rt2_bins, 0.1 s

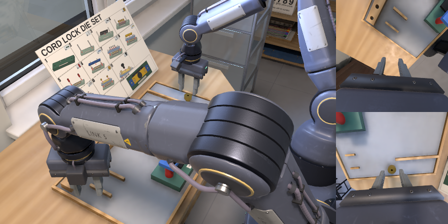R 499 -242 60, 0 0 -100, 100 0 0, 41. L 483 292 162, 0 0 -100, -87 -49 0, 35. Base. Camera 147 561 740, 35 -65 -67, -88 -47 0

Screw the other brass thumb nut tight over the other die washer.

0 128 128 126 128 128 128 160 128 128 128 128 128 128 173 128 128 128
